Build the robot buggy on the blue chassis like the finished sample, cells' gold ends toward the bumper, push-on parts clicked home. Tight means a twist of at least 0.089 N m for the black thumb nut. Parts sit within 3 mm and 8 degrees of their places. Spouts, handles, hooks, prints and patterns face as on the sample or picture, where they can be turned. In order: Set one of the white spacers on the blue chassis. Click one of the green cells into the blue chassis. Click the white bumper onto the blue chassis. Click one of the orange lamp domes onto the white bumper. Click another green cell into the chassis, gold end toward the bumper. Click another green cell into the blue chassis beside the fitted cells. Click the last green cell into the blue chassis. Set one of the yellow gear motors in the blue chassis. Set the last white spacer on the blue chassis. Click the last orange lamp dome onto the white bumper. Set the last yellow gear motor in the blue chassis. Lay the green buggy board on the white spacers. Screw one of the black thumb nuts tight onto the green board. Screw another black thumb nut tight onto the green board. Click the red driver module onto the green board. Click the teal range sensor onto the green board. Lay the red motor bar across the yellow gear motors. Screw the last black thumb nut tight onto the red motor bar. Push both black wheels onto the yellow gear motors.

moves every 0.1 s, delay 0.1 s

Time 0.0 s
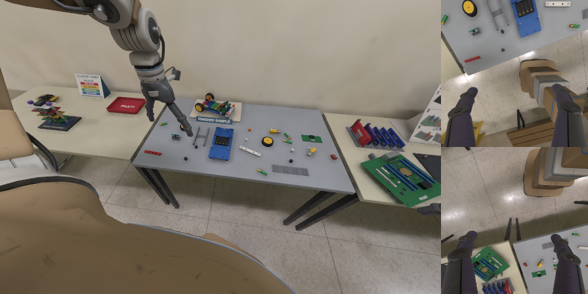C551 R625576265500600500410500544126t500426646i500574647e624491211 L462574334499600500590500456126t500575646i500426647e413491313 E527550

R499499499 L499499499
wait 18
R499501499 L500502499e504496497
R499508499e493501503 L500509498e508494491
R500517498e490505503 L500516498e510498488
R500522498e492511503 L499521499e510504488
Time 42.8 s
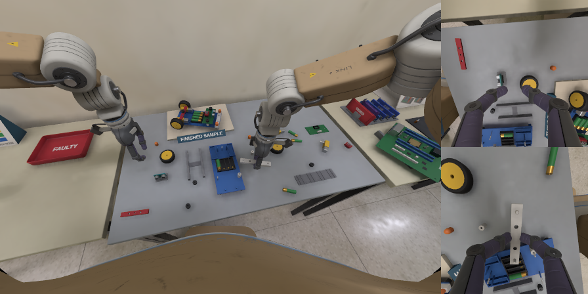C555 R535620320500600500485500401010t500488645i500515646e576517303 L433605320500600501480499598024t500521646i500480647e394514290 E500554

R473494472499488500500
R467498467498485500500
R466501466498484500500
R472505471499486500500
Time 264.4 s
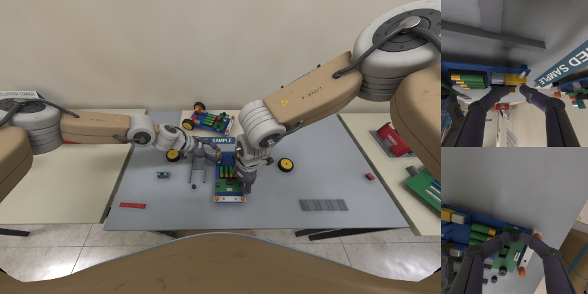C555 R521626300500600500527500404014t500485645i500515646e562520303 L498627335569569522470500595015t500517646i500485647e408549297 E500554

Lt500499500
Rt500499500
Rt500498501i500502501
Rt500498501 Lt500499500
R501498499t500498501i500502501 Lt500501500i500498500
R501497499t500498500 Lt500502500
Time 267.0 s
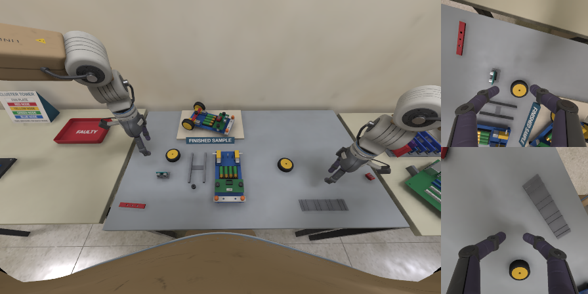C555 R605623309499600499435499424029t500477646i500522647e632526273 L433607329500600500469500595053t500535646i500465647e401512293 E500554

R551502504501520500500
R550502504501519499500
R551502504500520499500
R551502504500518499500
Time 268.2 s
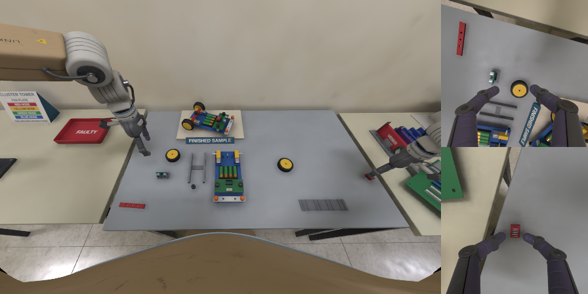C555 R654631314499600500406499467029t500477646i500522647e634535269 L433607329499600500470500595053t500535646i500465647e401512293 E500554

hold
hold
R498498499
R496498499
hold
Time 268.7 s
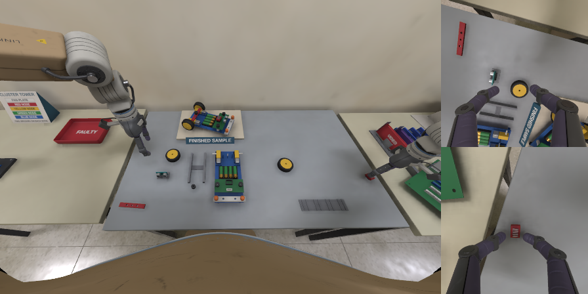C555 R654631314500600500406500467029t500477646i500522647e634535269 L433607329499600500470500595053t500535646i500465647e401512293 E500554

hold
R499499498
R499504498
R499509498500500499500
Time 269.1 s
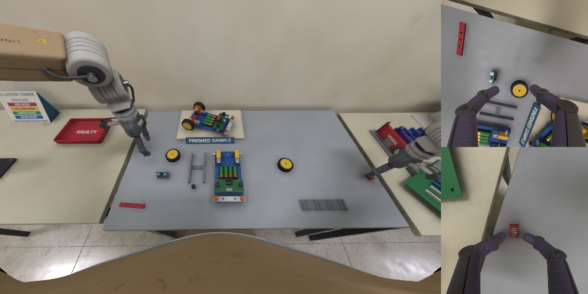C555 R654631314500600500406500467029t500477646i500522647e635535269 L433607329499600500470500595053t500535646i500465647e401512293 E500554

R499511499
R499510499
R499505498500500500500
hold
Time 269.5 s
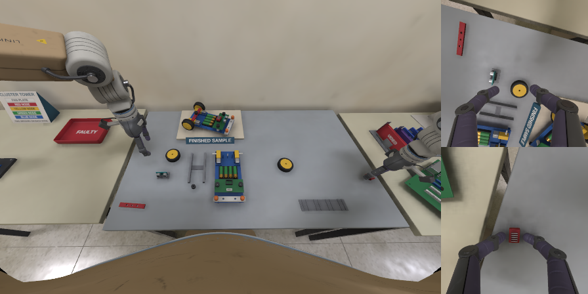C555 R654636314500600500406500467029t500477646i500522647e634538270 L433607329499600500470500595053t500535646i500465647e401512293 E500554

hold
R499498499t500505500i500495500
hold
Rt500505500i500495500
Rt500505500i500495500
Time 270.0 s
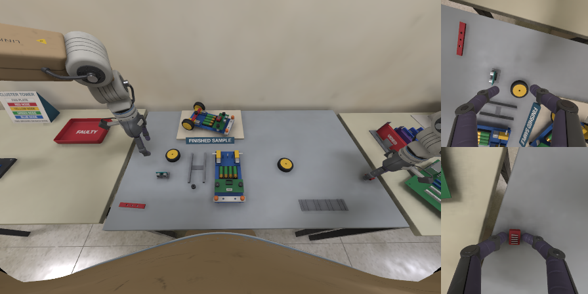C555 R654636314500600500406500467023t500480646i500520647e633538271 L433607329499600500470500595053t500535646i500465647e401512293 E500554

Rt500505500i500495500
Rt500502500i500498500
Rt500511495i500482492
Rt500522488i500466481
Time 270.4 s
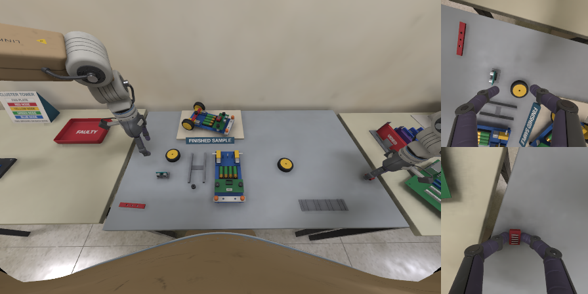C555 R654636314500600500406500467017t500484646i500517647e633538271 L433607329499600500470500595053t500535646i500465647e401512293 E500554

R499499499t500531482i500456470
Rt500529483
Rt500529483
hold
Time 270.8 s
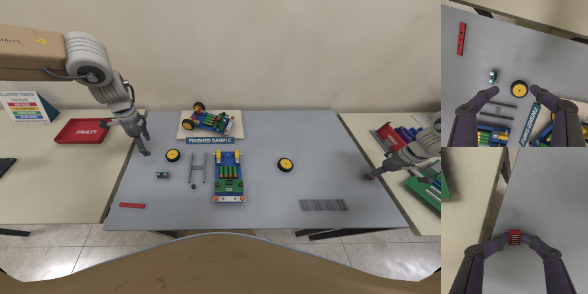C555 R654637314500600500406500467012t500486645i500515646e633538271 L433607329499600500470500595053t500535646i500465647e401512293 E500554

R498496499
R496489498
R492482498
R478480497500499500500
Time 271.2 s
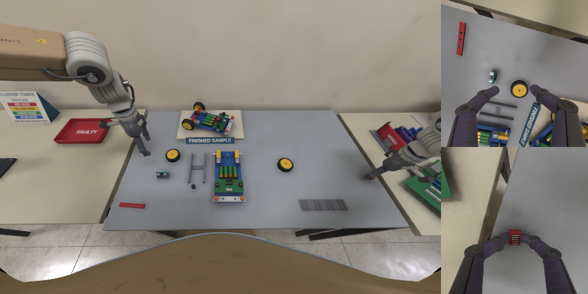C555 R653635314500600500406500467012t500486645i500515646e634537270 L433607329499600500470500595053t500535646i500465647e401512293 E500554

R463481496500497500500
R453485495500493500500
R449491495499490500500
R448494495499488501500
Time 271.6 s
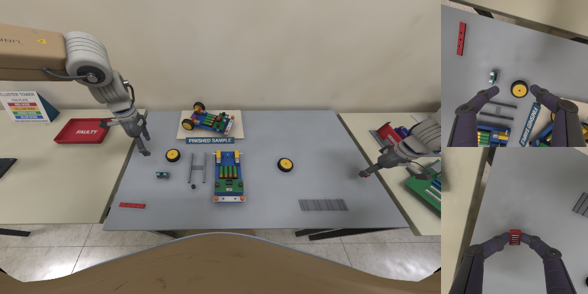C555 R639628313501600501408501462012t500486645i500515646e637533264 L433607329499600500470500595053t500535646i500465647e401512293 E500554

R447495495499486501500
R448495495500485501500
R447495495500484501500
R447495495499485501500
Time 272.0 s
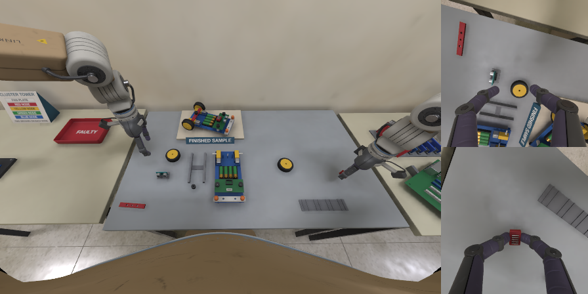C555 R617626311501600500417501444012t500486645i500515646e636532267 L433607329499600500470500595053t500535646i500465647e401512293 E500554

R448495495499485500500e483496527
R447494495500485501500e480495528
R448494495500485501500e477497530
R447495495500485501500
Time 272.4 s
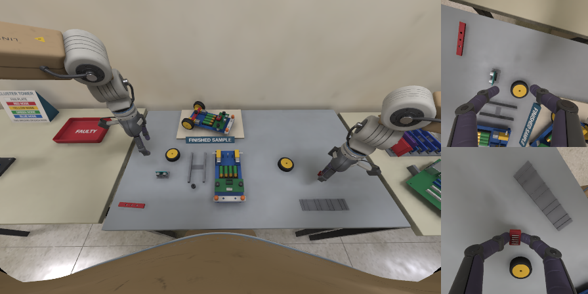C555 R594624309501600500433501426012t500486645i500515646e629531277 L433606329499600500470500595053t500535646i500465647e401511293 E500554

R446496495499485500500
R447495496499485500500e462497532
R447494495500485501500e458489529
R448494495500485501500e456489526
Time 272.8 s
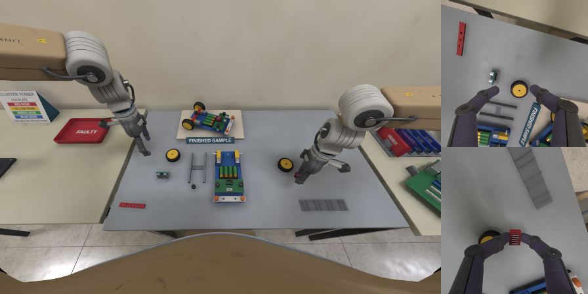C555 R568621307501600500454500411012t500486645i500515646e610527294 L433606329499600500470500595053t500535646i500465647e401511293 E500554

R448494495500485500500e454494524
R448495495500485500500e453498520
R448495496500485501500e453498515
R449495496500485501500
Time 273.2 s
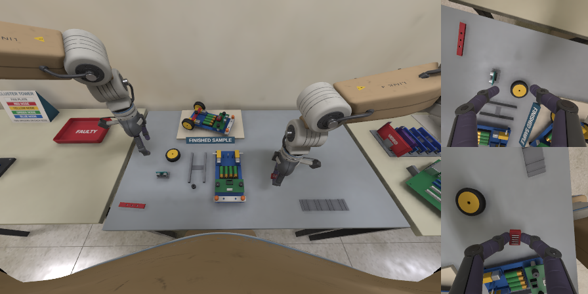C555 R548620305501600500473500404012t500486645i500515646e594526301 L433606329499600500470500595053t500535646i500465647e402511293 E500554

R449495495500485501500
R448496494500487500500e449494504
R451496495500490500500e449491499
R458498496500494501500e458494496
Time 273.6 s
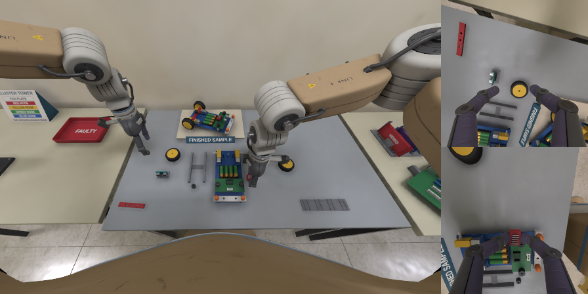C555 R525618303501600500494500400012t500486645i500515646e572524304 L433605329499600500470500595053t500535646i500465647e402511293 E500554

R468502497500497501500e469502496
R482508498
R492511499
R498507499
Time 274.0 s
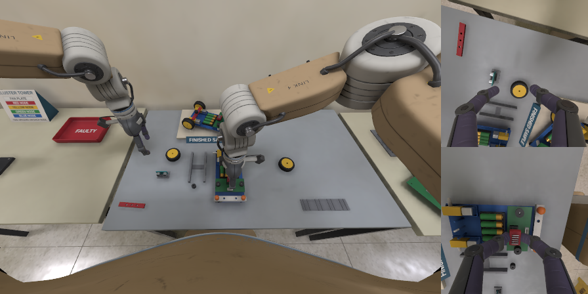C555 R510620302501600499501499400012t500486645i500515646e556525302 L434605329500600500470500595053t500535646i500465647e402511293 E500554

hold
hold
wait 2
R502499499
R503499499
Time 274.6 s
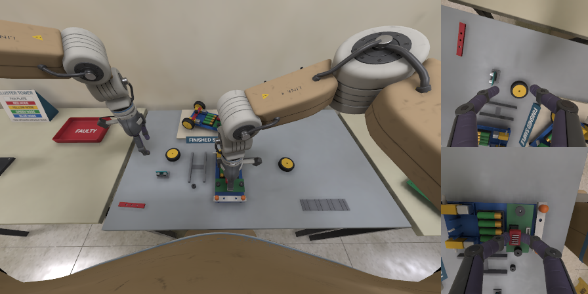C555 R510621302500600499501499400012t500486645i500515646e556525302 L434605329500600500470500595053t500535646i500465647e402511293 E500554

hold
hold
R501499499
R501500500499500500500
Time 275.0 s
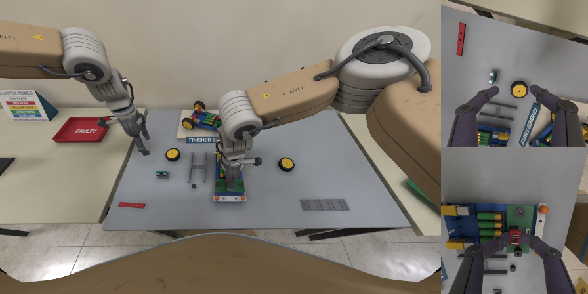C555 R510622302500600499501499400012t500486645i500515646e557525303 L434605329500600500470500595053t500535646i500465647e402511293 E500554

R502500501498501500500
R502501501498501500500
R501502500
R501502499
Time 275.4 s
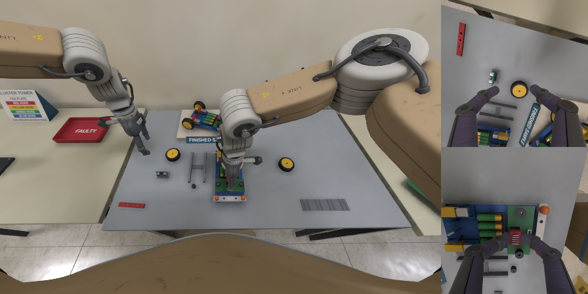C555 R510622303500600497500497400012t500486645i500515646e557526303 L434605329500600500470500595053t500535646i500465647e402511293 E500554

R501503499t500528484i500456470
R501499499
hold
hold
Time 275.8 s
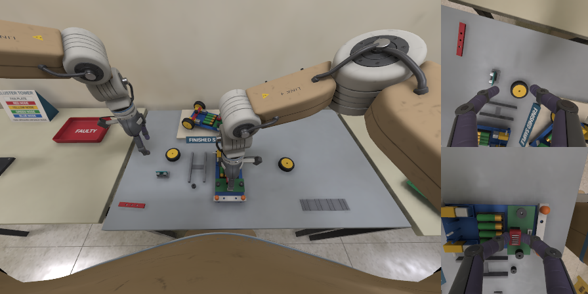C555 R510623303500600497500497400012t500486645i500515646e557526303 L434605329500600500470500595053t500535646i500465647e402511293 E500554

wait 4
R501501499
R501503499
R501504499
R501505499
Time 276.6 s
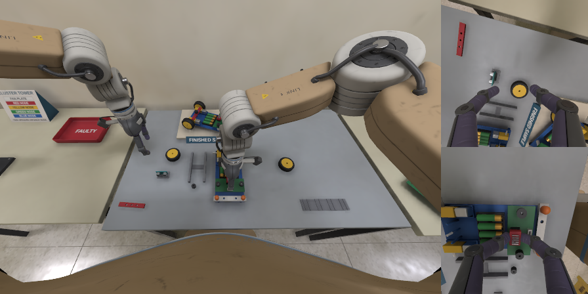C555 R510623303500600497500497400012t500486645i500515646e557527303 L434605329500600500470500595053t500535646i500465647e402511293 E500554

R501507499
R501508499
R502509498
R502510498t500528484i500457471
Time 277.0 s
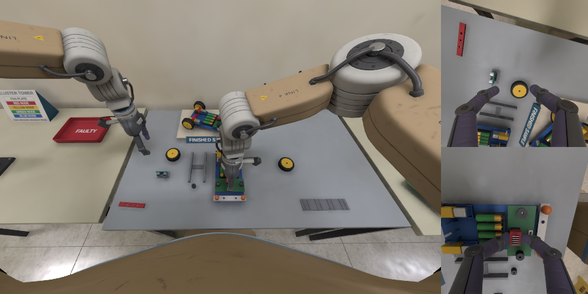C555 R510624303500600497500497400012t500487644i500516646e557528303 L434605329500600500470500595053t500535646i500465647e402511293 E500554

R502511498
R502511498
R502511498
hold
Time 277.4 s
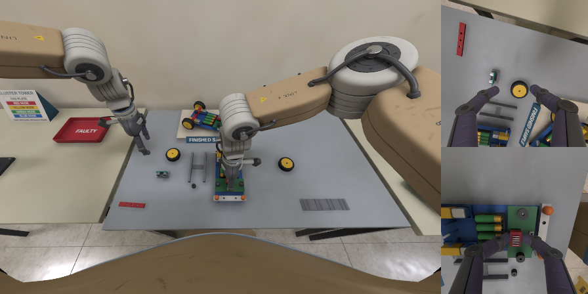C555 R510625304500600497500497400012t500488644i500516645e557528303 L434605329500600500470500595053t500535646i500465647e402511293 E500554

hold
R502505498 Lt500492500i500509500
R502501498t500521489i500465482 L503499499t500488500i500512500
R501501498t500508497i500487496 L511500500500500499500t500488500i500513500
R501501498t500499500i500501500 L521502500501500497500t500488500i500513500
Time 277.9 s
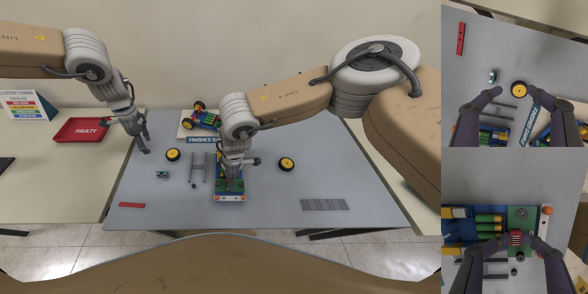C555 R510625303500600497500497400013t500487644i500516645e557528303 L435606329500600500470500595037t500527646i500473647e402511293 E500554

Rt500497500i500502500 L534505500503500492500t500497499i500505499
R501500498 L545507501505500485500t500492497i500512496
R501499498t500499500 L550508502506500481500t500498500i500503499
R501497498 L551509502506499480500t500492498i500511497
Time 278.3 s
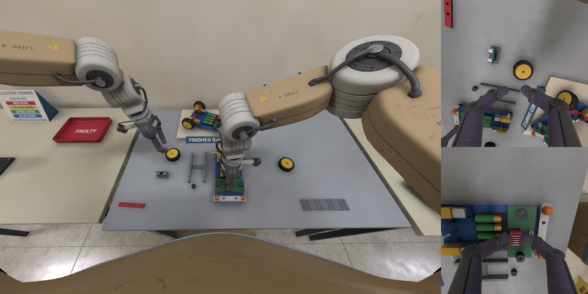C555 R510625303500600497500497400018t500484644i500518645e556528303 L451609330515599505470500595016t500517645i500485645e403515295 E500554

R502492498 L553509502507499478500t500499502i500499502e492526501
R503486498500499500500t500502500i500499500 L553509502507500478500t500498499i500504499e494528502
R507483497501496500500t500503499 L552510502507500478500t500493498i500511496e498534502
R513484496501491500500t500501500 L550510503507499479500t500501501i500497501e502537502
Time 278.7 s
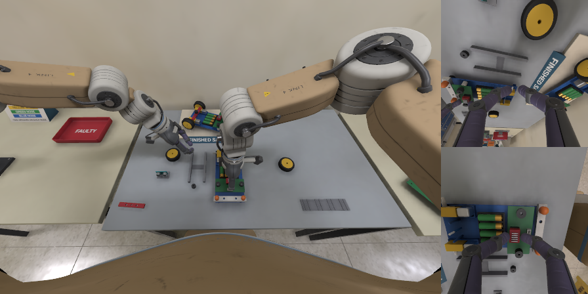C555 R511621302500600497501497400017t500485644i500518645e557526303 L475614332545588514470500595009t500514645i500489645e401526296 E500554

R520492494501486500500t500497501i500501501 L544511502506499481500e504536501
R523500493502484501500t500495502i500502501 L537511502505499484500
R518505494501488501500t500495502 L527511501504500490500
R511506496500494500500 L518508500503500494500
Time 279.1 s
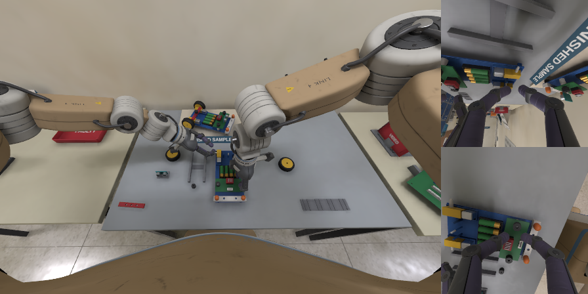C555 R519618300500600500521500402020t500482645i500519646e564522303 L493618334565573521469501595012t500515646i500486646e403540296 E500554

R506505497 L513509500
Rt500499500 L510510499
R500499499 L507511499500500499500
L504511499
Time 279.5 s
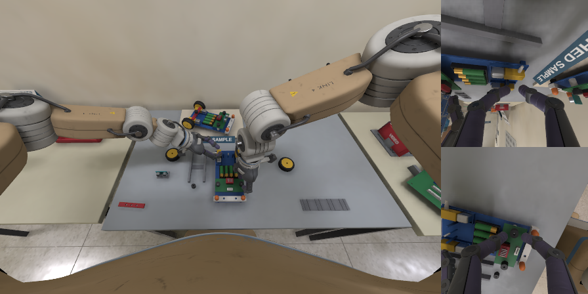C555 R521620300500600500524500403023t500480646i500519646e567523304 L498623335567570522469500595013t500515646i500485646e407546297 E500554

L501508499
L500506499
hold
hold
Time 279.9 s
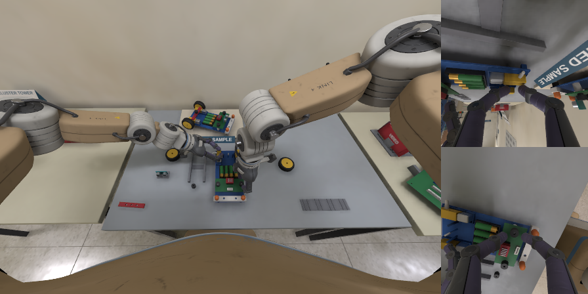C555 R521620300500600500524500403023t500479646i500519646e566523304 L499626335568569522469500595013t500514646i500485646e408549297 E500554

hold
Lt500502501
R501501500501502500500
R501505500501506500500 Li500500501
R501507500500509500500 Lt500503501
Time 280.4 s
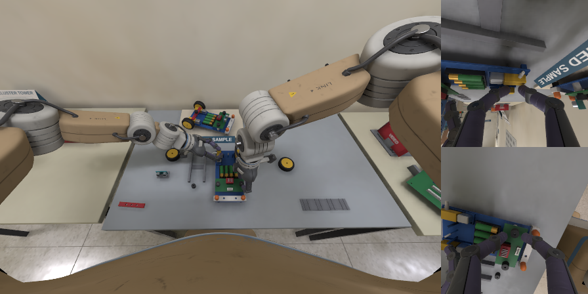C555 R521621300500600500522500402023t500479646i500519646e566523304 L499626335568569523469500595013t500514646i500485646e408549297 E500554

R501507500500510500500
R501505500500508500500
R501502499500504500500 Lt500503501
R501500499500502500500
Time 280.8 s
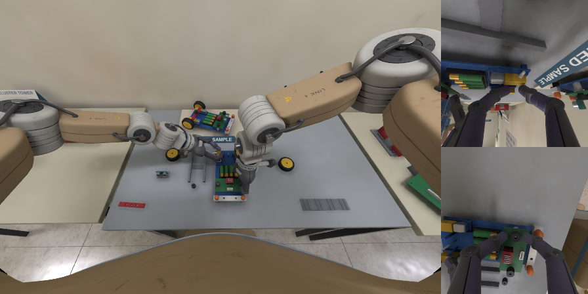C555 R521624301500600500509500400023t500479646i500519646e566526304 L499626335568569522469500595013t500515646i500486647e408549297 E500554

hold
hold
Rt500505500i500496500
hold
Rt500505500 Li500498500
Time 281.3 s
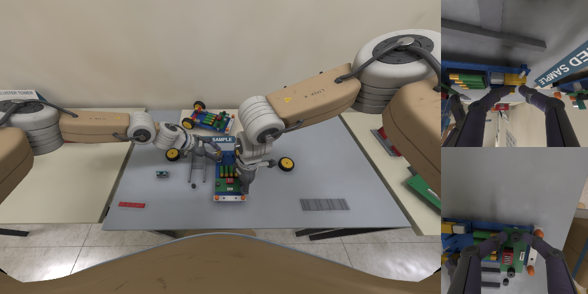C555 R521624301500600500508500400020t500482646i500518646e566527304 L499626335569569522469500595013t500515646i500486647e408549297 E500554

Rt500505500i500501500
Rt500505500i500501500 Li500498501
Rt500501500i500499500 Lt500504502
Rt500511495i500482493
Rt500522488i500465482 Li500501500
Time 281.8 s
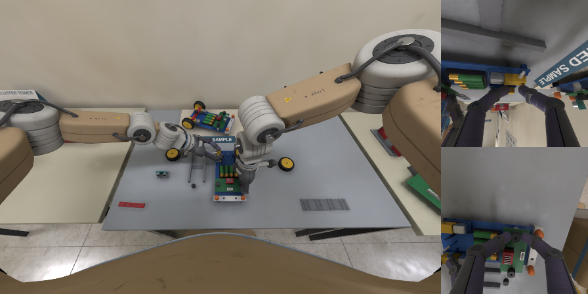C555 R521624301500600500508500400015t500487646i500518647e566527304 L499626335568569522469500595014t500515645i500484647e408549297 E500554

Rt500530481i500457471 Li500501499
Ri500458472
R500499499501501500500t500530482i500458472
R501499499501505500500t500529482
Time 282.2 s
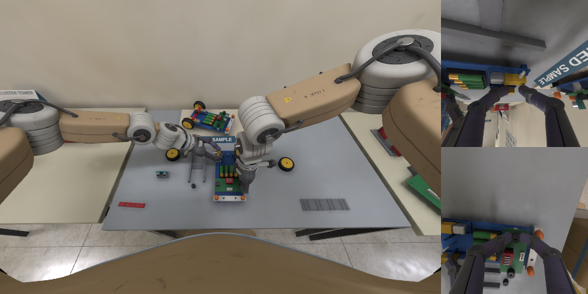C555 R521624301500600500508500400010t500488645i500515646e566527304 L499626335568569523469500595014t500515646i500484647e408549297 E500554

R501498499500509500500 Lt500505502
R500498499500510500500t500527484i500461475
R500499499500511500500t500521489i500468483
R500498499500511500500t500515493i500476489
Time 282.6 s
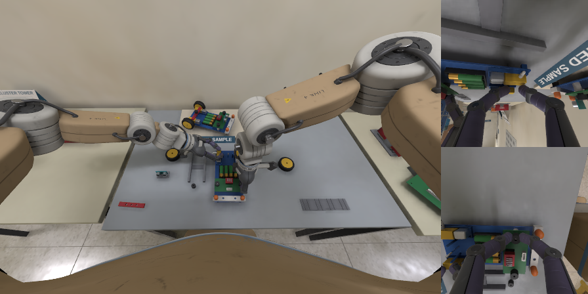C555 R521624301501600500497500400009t500489645i500514645e566527305 L499626335568569523469500595014t500515646i500485646e408549297 E500554

R501498500500511501500t500512494i500480491
R501499500501511501500t500516493i500475488
R501499500501510500500t500519490i500470484 Lt500505502
R501499499500508500500t500522488i500466481
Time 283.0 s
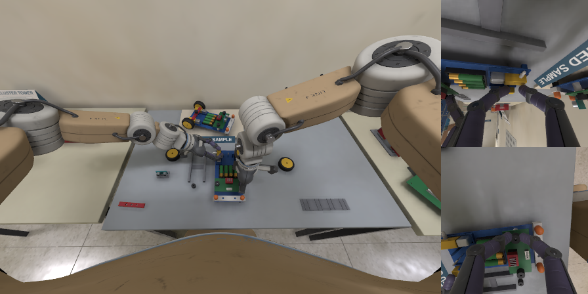C555 R521624301500600500479500402010t500488645i500515646e567529305 L499626335568569523469500595014t500516646i500485646e408549297 E500554

R500499499500506500500t500525486i500462477
R501499499500499500500t500526485i500461475 L501499499500500500500
hold
hold
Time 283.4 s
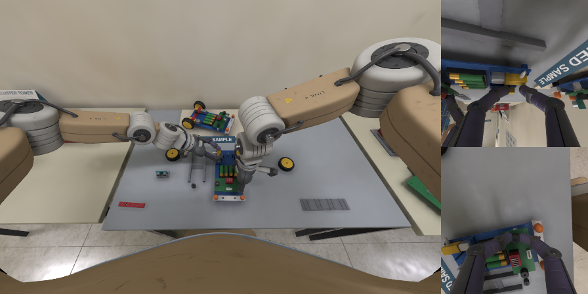C555 R521624301500600500475500403009t500489645i500515646e567529305 L499625335568569523469499595016t500517647i500485646e408549297 E500554

Lt500502500
Lt500501500
Rt500519490i500472485
Rt500506498i500491497
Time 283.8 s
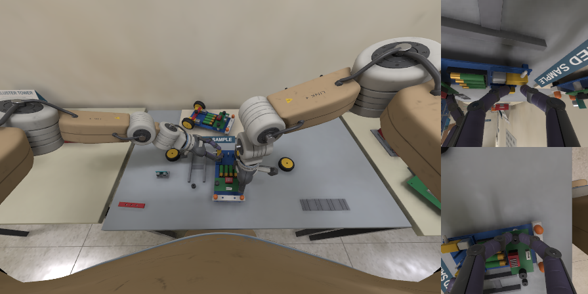C555 R521624300500600500476500403009t500489645i500514645e567529304 L499625335569569523469499595017t500518647i500485646e408549297 E500554

R500498499t500499500i500501500 Lt500499500
Rt500497500i500503500
R501499499t500496500i500503500
Lt500499500
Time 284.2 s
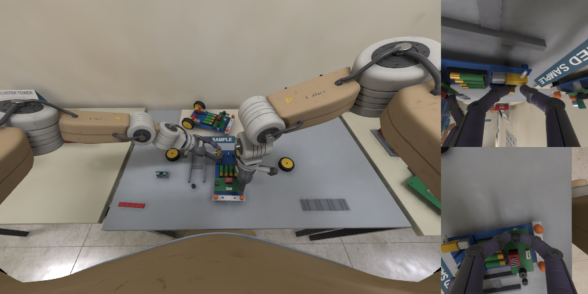C555 R521624300500600500476500403015t500486645i500517646e567529304 L499625335569569523469499595016t500517647i500485646e408549296 E500554

Rt500498500i500502500
Rt500498500i500501500 Lt500498499
Rt500497500
Rt500497500i500501500 Lt500498499
R501498499 L500499499t500501500i500498500
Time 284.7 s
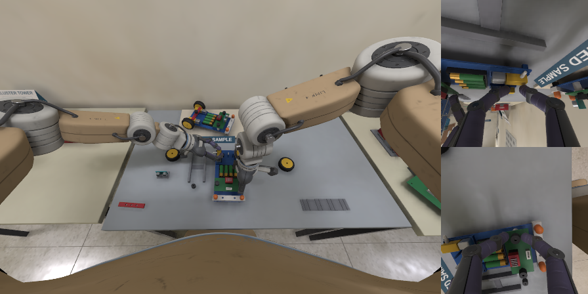C555 R521624300500600500476500403022t500481646i500519646e567529304 L499625335568569523469500595014t500516646i500485646e408549296 E500554

R501497499t500498500 L500498499
R500495499 L500495499t500502500
R500490498 L500491499t500502500
R500486498 L500487499t500501500
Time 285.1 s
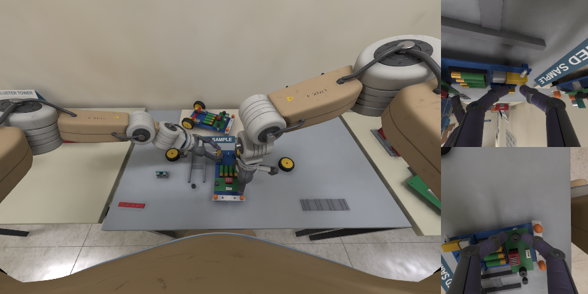C555 R521623300500600500476500403024t500479646i500520646e567528304 L499624335568569523469500595018t500517646i500483646e407549296 E500554

R501484499 L501485499
R501485499 L501486499
R501490499 L501491499
hold
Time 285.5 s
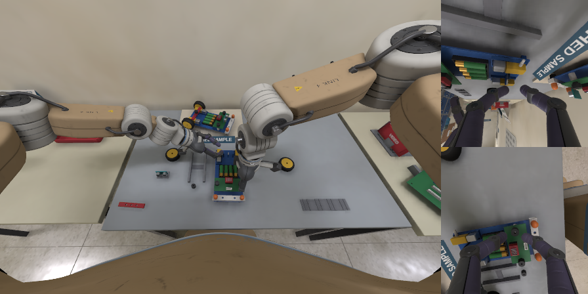C555 R521617300500600500476500403024t500479646i500520646e568524304 L499619335568569523469500595018t500518646i500483646e406545297 E500554

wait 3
R500499499
L502499499
hold
hold
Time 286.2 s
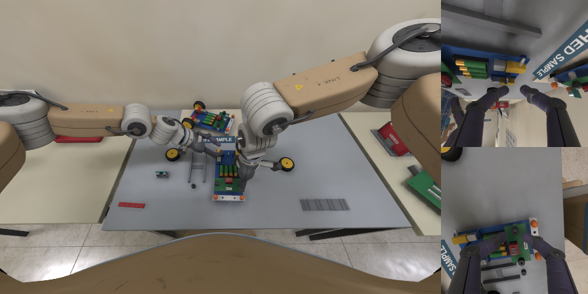C555 R521617300500600500476500403024t500479646i500520646e568524304 L499619335568569523469500595018t500518646i500483646e406545297 E500554

hold
B499497500
B496488500
B491475500
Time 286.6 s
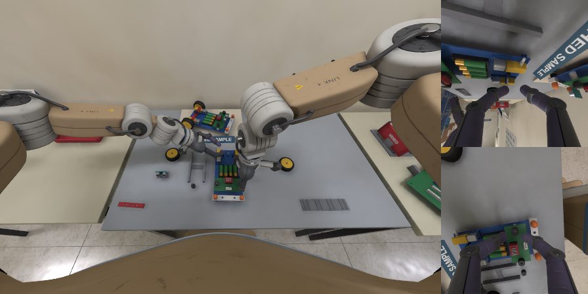C555 R521617300500600500476500403024t500479646i500520646e568523304 L499619335569569523469500595018t500518646i500483646e407545297 E500554

R504499498 B487464500
B485456500
B483450501
B481445501
